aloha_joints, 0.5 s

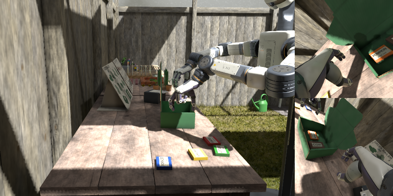R joints 80 78 -91 118 72 -30 13, 526 -263 148, 21 15 -97, 80 55 26, 47, tips 15 16 124, 24 78 125, 6 78 125, -10 40 66, -21 39 59. L joints 66 48 -71 110 46 -73 54, 577 176 123, 0 0 -100, -99 13 0, 74, tips 15 -2 124, 24 -91 125, 6 -91 126, -10 -40 66, -21 -39 59. Torso joints 659. Base. Camera 789 1378 428, -4 -98 -21, -100 4 0
[1.153, 0.844, -1.235, 1.924, 0.810, -1.274, 0.939, 0.77, 0.015, -0.002, 0.124, 0.024, -0.091, 0.125, 0.006, -0.091, 0.126, -0.010, -0.040, 0.066, -0.021, -0.039, 0.059, 1.390, 1.360, -1.596, 2.067, 1.254, -0.515, 0.233, 0.49, 0.015, 0.016, 0.124, 0.024, 0.078, 0.125, 0.006, 0.078, 0.125, -0.010, 0.040, 0.066, -0.021, 0.039, 0.059, 0.659, 0.000, 0.000, 0.000]

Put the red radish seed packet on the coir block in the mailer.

[1.010, 1.232, -1.245, 2.193, 0.796, -1.076, 0.937, 0.78, 0.015, -0.002, 0.124, 0.023, -0.092, 0.125, 0.006, -0.091, 0.126, -0.010, -0.040, 0.065, -0.021, -0.039, 0.059, 1.391, 1.359, -1.595, 2.067, 1.255, -0.517, 0.233, 0.49, 0.015, 0.016, 0.124, 0.024, 0.078, 0.125, 0.006, 0.077, 0.125, -0.010, 0.040, 0.066, -0.021, 0.039, 0.059, 0.659, 0.000, 0.000, 0.000]
